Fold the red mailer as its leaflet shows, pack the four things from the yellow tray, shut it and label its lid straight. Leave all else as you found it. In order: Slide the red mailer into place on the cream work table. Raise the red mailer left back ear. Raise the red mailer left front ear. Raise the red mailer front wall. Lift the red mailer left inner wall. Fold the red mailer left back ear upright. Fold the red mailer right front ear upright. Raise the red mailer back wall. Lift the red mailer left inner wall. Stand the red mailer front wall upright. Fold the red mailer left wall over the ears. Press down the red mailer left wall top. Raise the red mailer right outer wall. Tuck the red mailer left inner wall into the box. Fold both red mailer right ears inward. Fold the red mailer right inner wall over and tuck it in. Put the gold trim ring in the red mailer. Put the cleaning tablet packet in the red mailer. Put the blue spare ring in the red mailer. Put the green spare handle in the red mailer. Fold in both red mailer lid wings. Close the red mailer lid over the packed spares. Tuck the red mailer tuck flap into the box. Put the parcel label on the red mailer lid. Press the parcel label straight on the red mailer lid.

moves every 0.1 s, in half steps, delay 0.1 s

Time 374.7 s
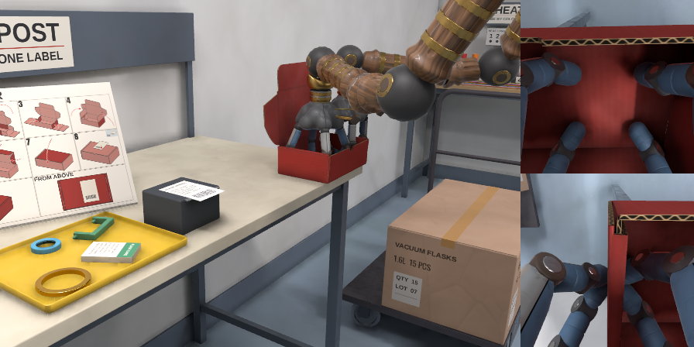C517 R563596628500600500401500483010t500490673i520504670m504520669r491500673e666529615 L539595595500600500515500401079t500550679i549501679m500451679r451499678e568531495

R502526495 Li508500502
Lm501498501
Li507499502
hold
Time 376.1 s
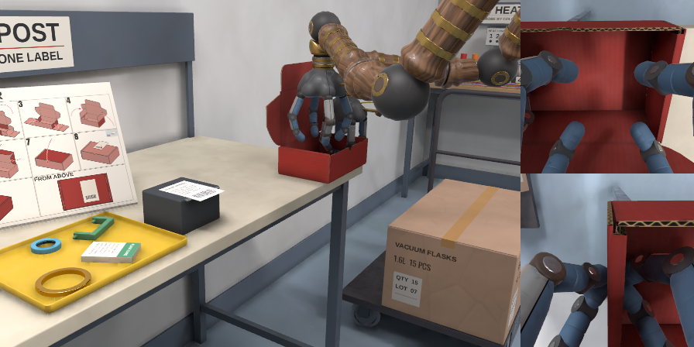C517 R563596628500600500402500483009t500490673i519505670m505519669r491500673e666529615 L540571592500600501517501401081t500550679i551500680m500450680r449500679e567531495

R493500492t500507496i498495499m495498500r516500490 L478464446504500495500
R488500491 L473478437504500495500e481504453
R478500489t500508495 L472482431506500494500e468500438
R467500486t500511493i493496496m494494496r519500486 L466482425506498494500e466500430
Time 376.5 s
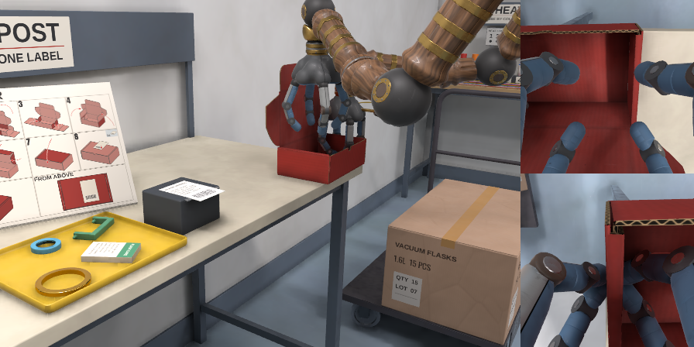C517 R560596627500600500402500482010t500489674i520504670m506519670r491500674e665529615 L535563581503600505517505402080t500550679i550500679m500450679r450500679e565532487

R455500481t500513491i489496494m494490494r523500483 L466482421506500494500e471500429
R444500476t500508494i496496498m494497498r516500489 L465482419506500494500e475498429
R433500473t500508495i497496499m494497499 L463482415508500493500e480496426
R424500469t500509494i495496498m494496498r518500488 L461480412507500492500e482494425
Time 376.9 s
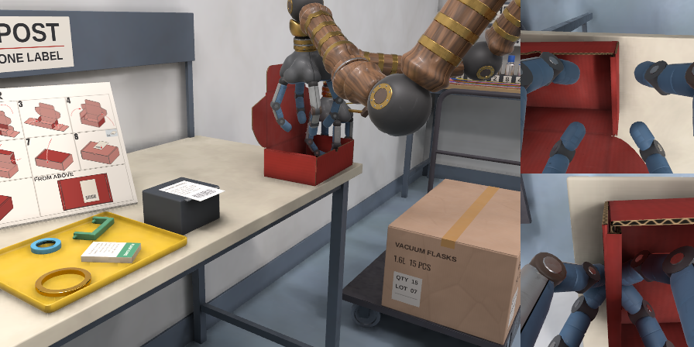C517 R549596623501600500402501482010t500490673i520504670m506519669r491500673e655525617 L527559564506599511518510402080t500550679i550500679m500450679r450500679e560533471

R416502466t500512492i492496495m494492496r521500485 L469482426505500493500e486494441
R412502464t500514491i488496493m494489494r524500483 L483490461503500496500e489496472
R410502465t500515490i487496492m494488493r525500481 Le489494492
R414500467
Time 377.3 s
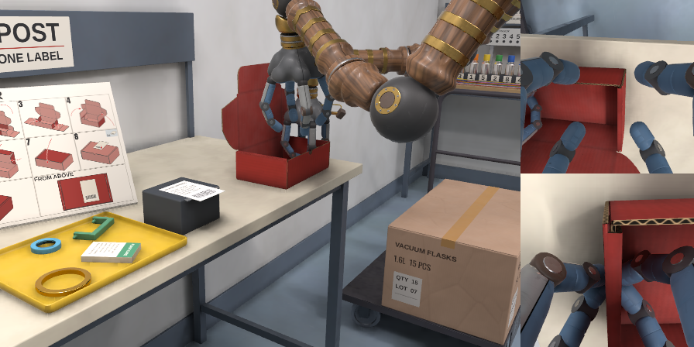C517 R530596616501600500402501483009t500490673i519505670m506519669r491500673e637517616 L522556552510598515518513403080t500550679i550500679m500450679r450500679e559533459

R419500469499502503500m494488493 Le483490493
R426500469i488496493 Le478488489
R436500474 Le480488488
R446502477
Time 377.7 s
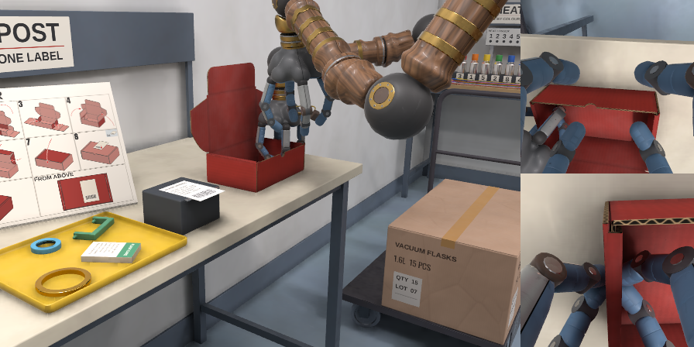C517 R513596609501600499401501483009t500490673i519505670m506519669r491500673e617507609 L522557553510598515518513402080t500550679i550500679m500450679r450500679e556531457

R459502483t500512491i491496495m494491495r522500484 Le482488492
R476500490501500502500t500514490i488496493m494488493r525500481 Le478486489
R489500497
Rt500512492i491496495m494491495r522499484
